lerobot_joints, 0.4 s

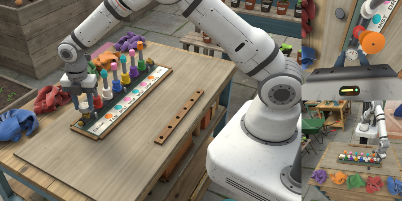R joints -24 44 87 0 49 82, 618 250 100, 0 0 -100, -85 -53 0, 40. Torso joints 537. Base. Camera -104 746 752, 51 -61 -61, -78 -62 -4
{"j1.pos": -24.1, "j2.pos": 44.3, "j3.pos": 86.6, "j4.pos": 0.3, "j5.pos": 49.0, "j6.pos": 81.8, "grip.pos": 37, "t1.pos": 537.2, "forward.pos": 0.0, "left.pos": 0.0, "turn_left.pos": 0.0}

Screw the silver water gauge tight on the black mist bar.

{"j1.pos": -23.9, "j2.pos": 44.2, "j3.pos": 86.6, "j4.pos": 0.7, "j5.pos": 48.9, "j6.pos": 127.0, "grip.pos": 28, "t1.pos": 537.3, "forward.pos": 0.0, "left.pos": 0.0, "turn_left.pos": 0.0}
